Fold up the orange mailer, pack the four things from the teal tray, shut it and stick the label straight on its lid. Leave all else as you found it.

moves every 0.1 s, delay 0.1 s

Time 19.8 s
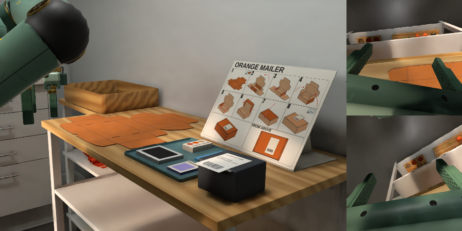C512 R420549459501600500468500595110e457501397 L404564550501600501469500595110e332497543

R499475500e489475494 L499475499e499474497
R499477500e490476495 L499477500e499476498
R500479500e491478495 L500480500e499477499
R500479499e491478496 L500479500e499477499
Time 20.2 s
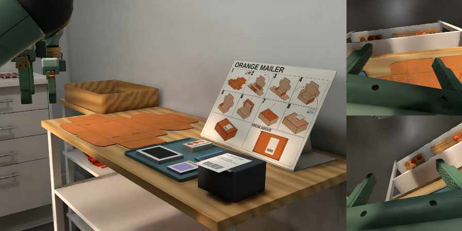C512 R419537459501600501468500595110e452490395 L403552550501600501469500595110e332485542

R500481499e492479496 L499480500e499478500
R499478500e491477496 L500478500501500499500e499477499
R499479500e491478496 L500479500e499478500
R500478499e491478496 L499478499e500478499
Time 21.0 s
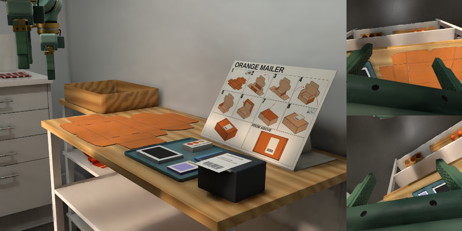C512 R420519459501600500468500595110e445471391 L403535550501600501469499595110e332466541

R500478500e492478497 L500478500e501477499
R500478500e492478498 L499478499500500500500e501477499
R500479500e492478498 L499479499e501478499
R500478500e492477497 L500478500e501478499
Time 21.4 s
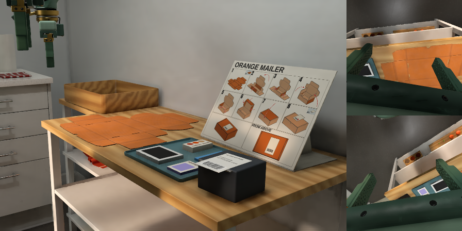C512 R420510459501600500468500595110e442462390 L403526550501600501469499595110e333456541

R500479499e493478498 L500479500e501479499
R500479499e493479498 L500479500e501479499
R500479499e494479498 L500479500e501479499
R500479500e494479499 L500479500500500500500e501479499
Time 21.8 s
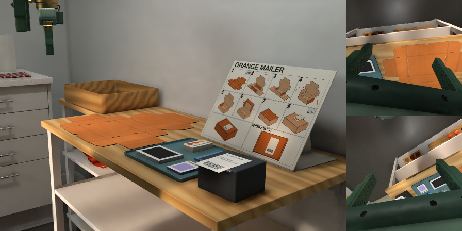C512 R420501459501600500468500595110e439453389 L404517550501600501469499595110e333447540

R500479500e494479499 L500479500e501479499
R500480500e494479499 L500479500e501479499
R500480500e494479499 L500480500e501479499
R500481500500500501500e495480499 L500482500500500500500e502480500
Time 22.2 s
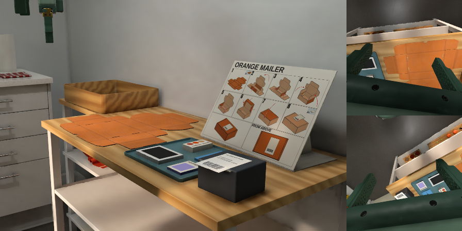C512 R420493459501600500468500595110e436444388 L404509550501600501469499595110e333438540

R500485500e497482499 L500486500e502482502
R501490500e498487499 L500490500e502487501
L500495500e501494500
Le501499500
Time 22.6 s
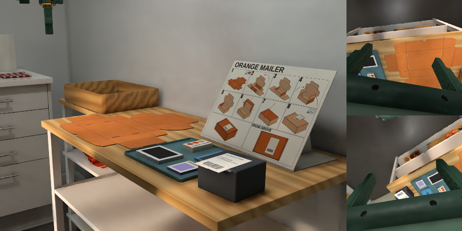C512 R420487459500600500468500595110e434436388 L404503550500600501469499595110e334430540

hold
L500498499500500500500
hold
hold
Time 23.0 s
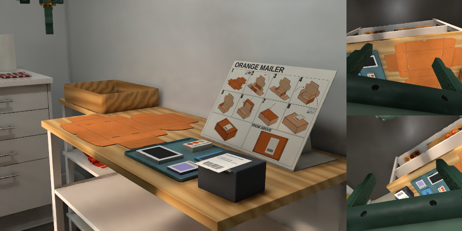C512 R420487459500600500468500595110e434436388 L404503550500600501469499595110e334430540

B501501501
B503505503
R500499500 B507512506
B510518510
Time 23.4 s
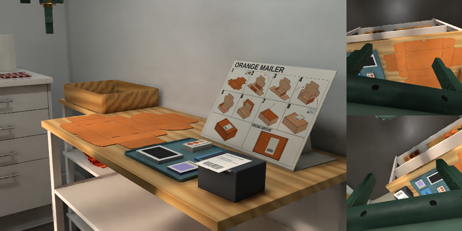C512 R420487460500600501468499595110e435436389 L404503551500600501469499595110e334430541

B513524513
B517530517
B520535519
B522539521
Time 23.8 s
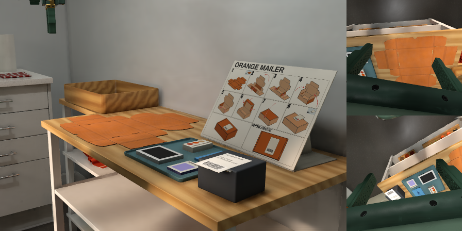C512 R421487477500600501464500593110e438436404 L400503567500600501465499594110e332430552

B524543524
B526547526
B527549527
B528550528
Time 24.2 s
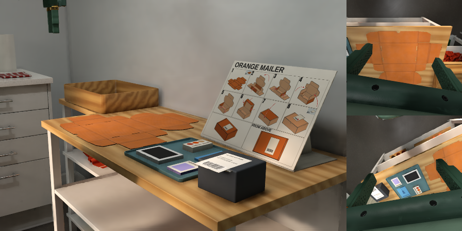C512 R421487500500600500458500591110e443436430 L395503588500600501459499591110e327430571

B529552529
B529553529
B528551528
B528550528
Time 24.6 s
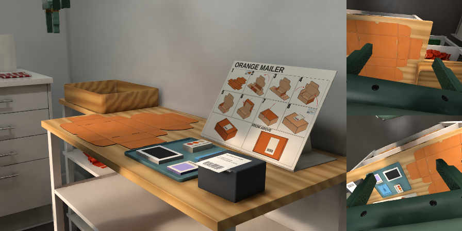C512 R418487535500600500450500586110e446436463 L384503620500600501451499587110e318430593

B527548526
B525544524
B523541523
B520536520
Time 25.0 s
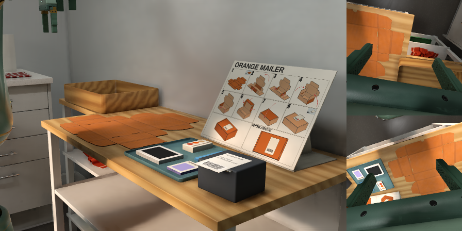C512 R414487559500600500444500583110e446436494 L374503642500600501445499583110e309430614

B517531517
B515526515
B512520511
B508514507
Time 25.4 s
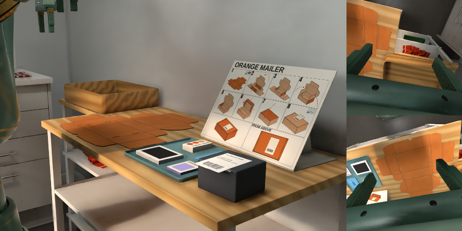C512 R409487580500600500439500579110e445436515 L364503660500600501440499580110e302430627

B504508504
hold
hold
hold
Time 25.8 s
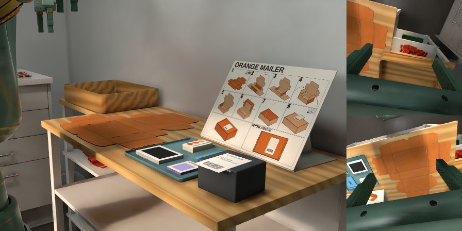C512 R408487583500600500438500579110e445436521 L362503663500600501439499580110e300430631

hold
hold
hold
hold
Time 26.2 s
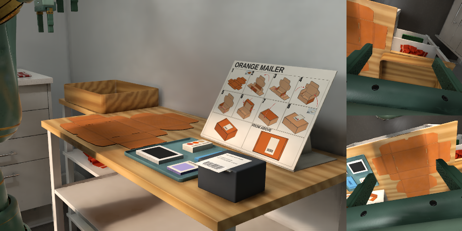C512 R408487583500600500438500579110e445436520 L362503663500600501439499580110e300430631

hold
hold
hold
L499500500
L495501502500498500500
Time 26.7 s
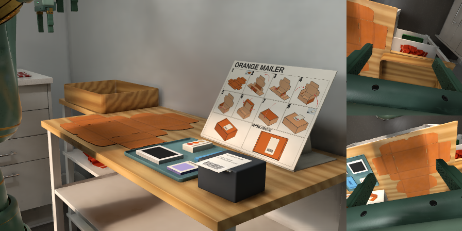C512 R408487583500600500438500579110e445436520 L362503663500600501439499580110e300430631

L487505506500495499500
L478510509499491498500e478514504
L470517511498488498500e470523506
L467524510496486497500e467530507
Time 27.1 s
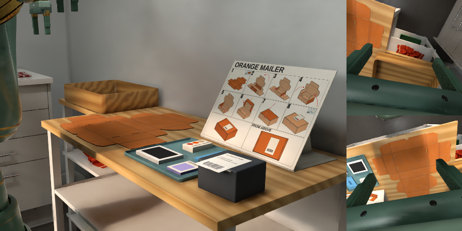C512 R408487583500600500438500579110e445436520 L356506666502600500432501573110e295433631

L467534507495485497500e465538508
L472543501493486498500e467546509
L481552492492488498500e473554511
L493559484491490498500e480561513
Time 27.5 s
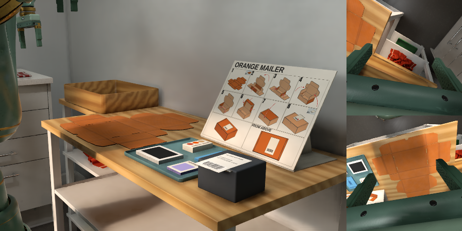C512 R408487583500600500438500579110e445436520 L343522668507599492419510557110e280448634

L508561476491494499500e492564516
L524559467491499500500e507565519
L537553461493503500500
L547545457495506500500e529558519
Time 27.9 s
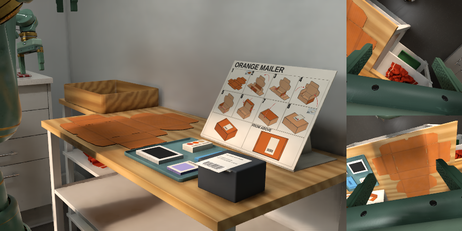C512 R408487583500600500438500579110e445436520 L348547657510597480415519550110e276475641

L551535456499509500500e540546518
L552524457503512499500e547533517
L549518458505513499500e550525514
L543510463507513499500e549516511
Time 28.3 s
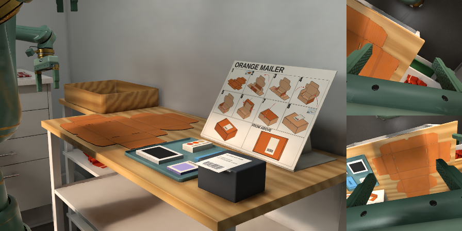C512 R408487583500600500438500579110e445436520 L370562639507597478423519561110e293496649

L537505469508512499500e546508509
L530502475508510499500e541502506
L523500481507509498500e532497504
L516499487506507498500e524497502
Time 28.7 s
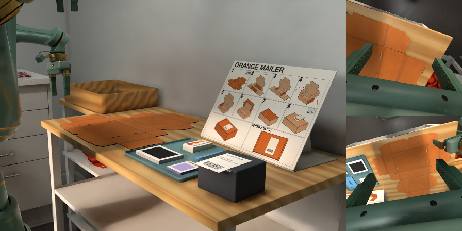C512 R408487583500600500438500579110e445436520 L385564629505599487433513574110e313500653

L509499492504504499500e514499501
L504499496e507499500
hold
hold
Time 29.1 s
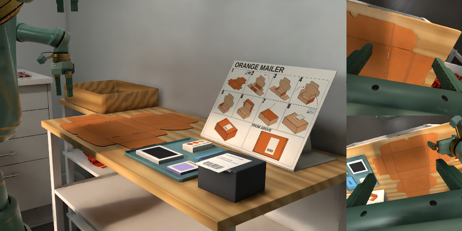C512 R408487583500600500438500579110e445436520 L390564625505600493439509579110e320499654

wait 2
R498501500500501502500
R494502501501503505500e503503499
R490503503502506508500e504504499
R487504504502508510500e506506499
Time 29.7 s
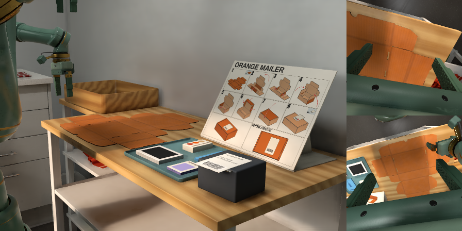C512 R407487583498600500439498580110e445437520 L390564625505600493439509579110e320499654

R484504505502510513500e508508499
R480504506502513517500e509508497
R477502507501516521500e511511497
R474499508500519525500e513514496
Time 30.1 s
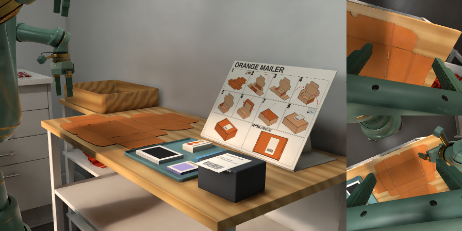C512 R400489586478597505454486588110e448439520 L390564625505600493439509579110e320499654

R471494511498523528500e514516496
R471489513495526531500e514517496
R473483515492529536500e515518494
R477478519488533540500e516521493
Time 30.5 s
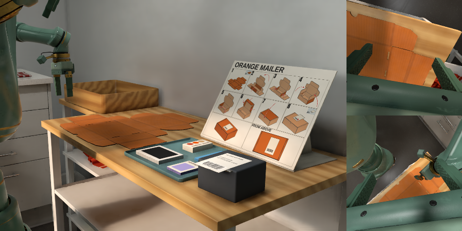C512 R388487590446583513492479598110e453445519 L390564625505600493439509579110e320499654

R484473523484535542500e516523492
R493469527480536546500e516524491
R505468530476537549500e516526490
R520470534471538552500e516528489
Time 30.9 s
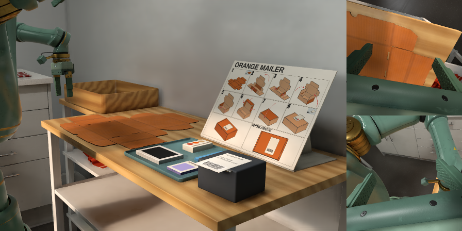C512 R381478597420552529539508592110e459454516 L390564625505600493439509579110e320499654

R534478536468538555500e514529488
R547488536466538557500
R557503533464537559500
R566519529463537561500
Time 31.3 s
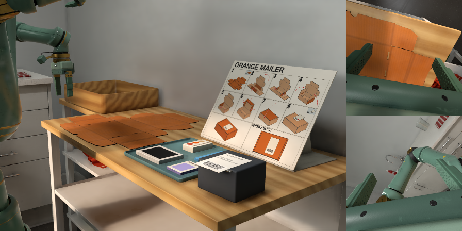C512 R393467614425507566540584536110e465464512 L390564625505600493439509579110e320499654

R571536522462537560500
R571552511463536559500
R566566499464537558500e507528486
R558577487464537554500
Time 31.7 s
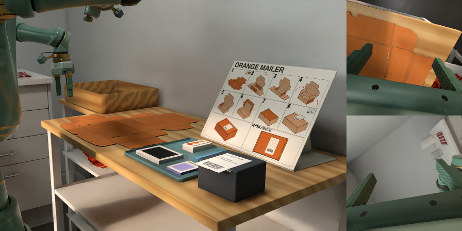C512 R418477624461504592471594483110e469476506 L390564625505600493439509579110e320499654

R548584475465537551500
R537585463466537547500
R526583453466537541500
R515577447467535536500e501517488
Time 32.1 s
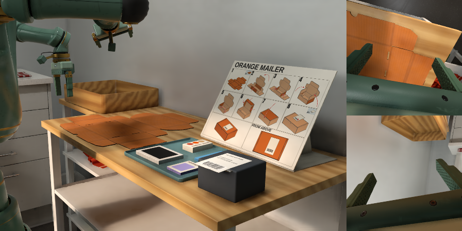C512 R442514616498545589403522487110e472487499 L390564625505600493439509579110e320499654

R507571443469533531500e500519488
R500562440470530527500e500516487
R495551440471527522500e500513488
R492542442473524517500e499512491
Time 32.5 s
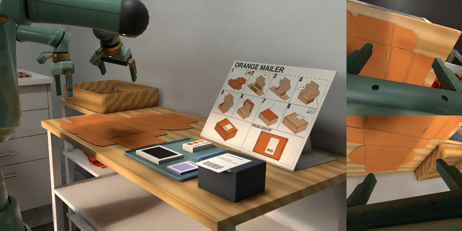C512 R447544593505581558408481534110e472494494 L390564625505600493439509579110e320499654

R490533448476520514500e499511492
R489526453479518511500e499509493
R490520459481514508500e499507494
R492514466485511506500e499506495
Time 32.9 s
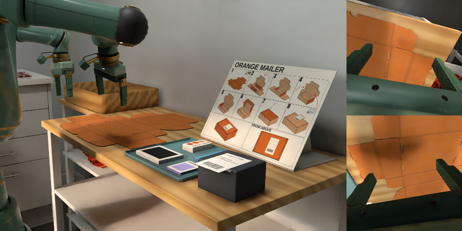C512 R445558573500596529426480564110e472499489 L390564625505600493439509579110e320499654

R493510474488508505500e499505496
R495507482491506503500e500502498
R497503490495503502500e500500499
Re500501500
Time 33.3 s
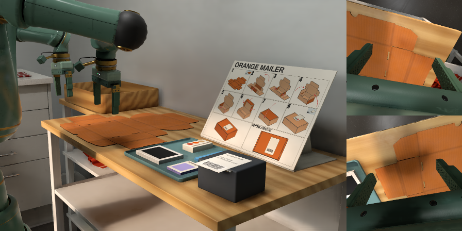C512 R442564559495599509438490578110e471501487 L390564625505600493439509579110e320499654

R500500499499500500500
R500500499
hold
hold
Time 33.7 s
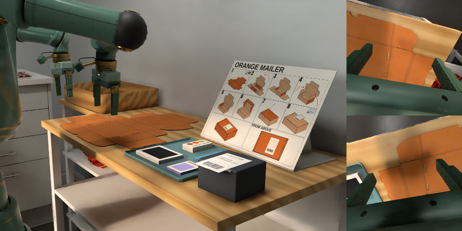C512 R441564558495600507439491579110e471501487 L390564625505600493439509579110e320499654

hold
R500523502500500500460 L501523504500500500460
R500547505500500500460 L502547507500500500460
R499558505500500500460 L502558508500500500460
R499555505501500499480 L502555507501500499479
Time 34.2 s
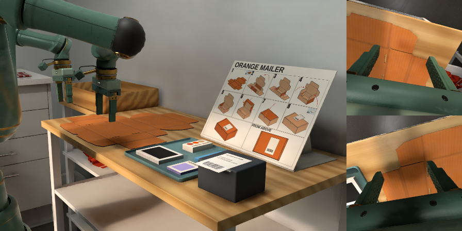C512 R441574559494600506439492579070e470507488 L390574626505600493439509579071e320504653

R499544502 L501543504
R499531501 L501530501
R498516503 L502516498
R496505505 L503505495
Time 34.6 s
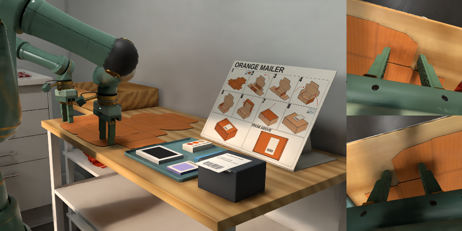C512 R441592561495600507439492579050e465518490 L391592629505600493439508579050e322513650

R495503506 L504503493
R494502507 L504502493
R495498506 L504498494498500499500
R497493504 L503493496
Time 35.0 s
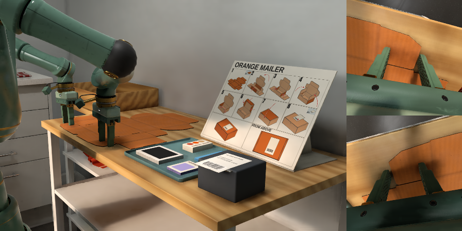C512 R440593561496600506439493579052e464518492 L391593628505600495439507579051e324513649

R497486504 L503486496
R495481505 L503481494
R493479508 L505479491
R493482509 L506482491
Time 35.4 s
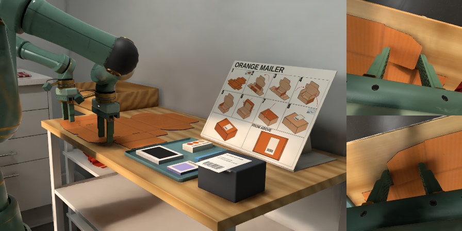C512 R439589563496600506439493579051e466516493 L392588627505600495439507579051e324512650

R499499500 L500500499
R506517491 L493518509
R505522492 L494522507
R500514499 L499514500
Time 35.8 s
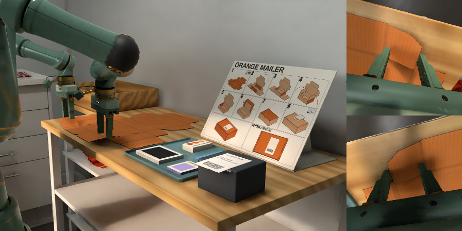C512 R440588562495600506439492579050e466516492 L392588627505600494439508579050e323511650

R497506504 L503506495
R496500504 L503500495
R495491505 L504491494
R493484508 L505483492
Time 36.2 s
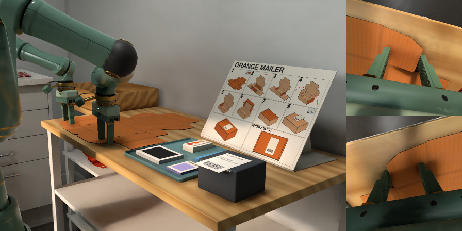C512 R440592562495600507439492579051e465518492 L392592627505600494439508579051e324513650

R491480511501499501500 L507481489
R490481513 L509482487
R488484515 L510485484
R488487516501500501490 L511487484499500500490
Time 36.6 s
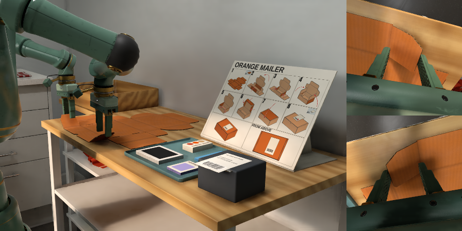C512 R437584565496600506439493579051e466514496 L394584624505600495439507579050e326510651

R488488516 L511488484
R487490517501500501483 L512490483499500499490
R487496517 L512495483
R486500518502500501489 L513500482498500498489
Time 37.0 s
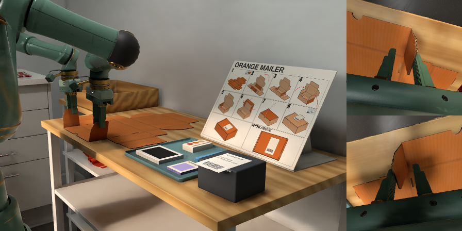C512 R433580571495600506439492579032e465512503 L399580618505600494439508579031e332510650

R486504517509500506500 L513504482492500494500
R487507516516500511500 L512507482485500489500
R489511515519500513500 L511511484482500487500
R490515514517500512500 L510514486483500487500
